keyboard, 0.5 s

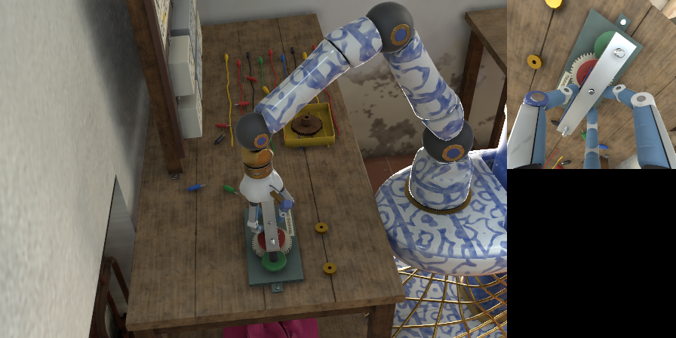R -50 944 876, 3 100 0, -100 3 -7, 39, tips 0 -30 147, 22 15 145, -22 14 145. Base. Camera 1037, -6 67 74, 100 8 0

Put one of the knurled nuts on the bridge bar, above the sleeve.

> d1 r16 q1 z5 index 2 1 0 middle -2 1 0
